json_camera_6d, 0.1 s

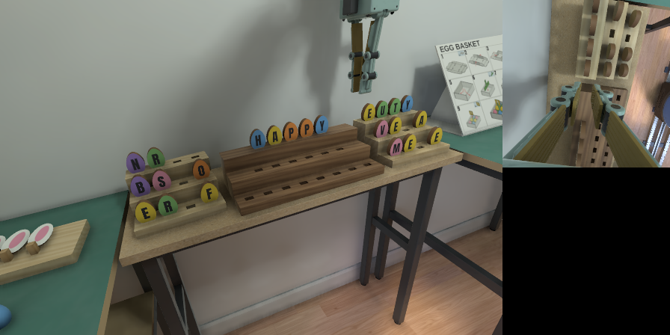R 305 -232 697, 11 89 44, 31 39 -87, 21. Base. Camera 1144, -11 -89 -44
{"arm": {"position": [0.305, -0.232, 0.697], "rotation": [0.944, -0.232, 0.236, 0.313, 0.392, -0.865], "gripper": 0.021}, "base": [0.000, 0.000, 0.000]}

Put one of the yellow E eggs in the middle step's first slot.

{"arm": {"position": [0.331, -0.229, 0.710], "rotation": [0.942, -0.241, 0.232, 0.314, 0.395, -0.863], "gripper": 0.021}, "base": [0.000, 0.000, 0.000]}
